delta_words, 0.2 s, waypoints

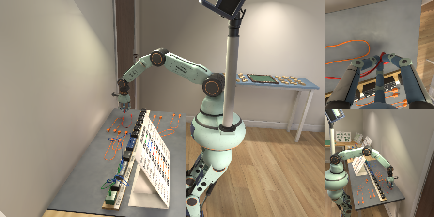R -262 778 1681, -4 98 21, 74 -11 67, 5, tips 0 -8 146, 13 7 146, -8 5 146. Base. Camera 843, 2 41 91, 100 -4 0

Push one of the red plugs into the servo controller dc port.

R left 1 up 23 near 25 tipnear 2 ccw 8 tipright 2 close 5t500505498i495497498m506496497
